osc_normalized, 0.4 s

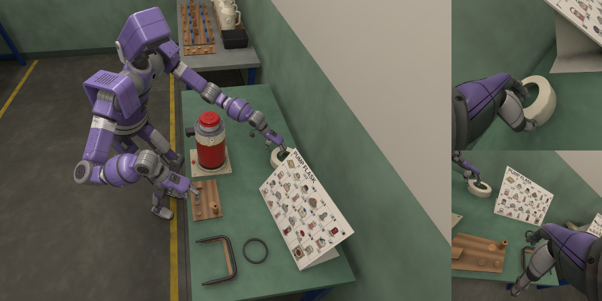R 450 -370 231, 0 1 -100, 98 18 0, 96, tips 15 -9 124, 24 103 125, 6 103 126, -10 40 66. L 724 141 62, 12 0 -99, -99 2 -12, 48, tips 15 -15 124, 24 -78 125, 6 -78 125, -10 -41 66. Base. Camera 811 -833 1122, -24 62 -75, 93 36 0

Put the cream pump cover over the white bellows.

[0.000, 0.000, 0.000, 0.000, 0.000, 0.000, -1.00, 0.000, 0.000, 0.000, 0.000, 0.000, 0.000, 0.000, 0.000, 0.000, 0.000, 0.000, 0.000, 0.001, -0.001, -0.077, 0.000, 0.000, 0.000, 0.00, 0.000, 0.000, 0.000, 0.000, 0.000, 0.000, 0.000, 0.000, 0.000, 0.000, 0.000, 0.000, 0.000, 0.000, 0.000]
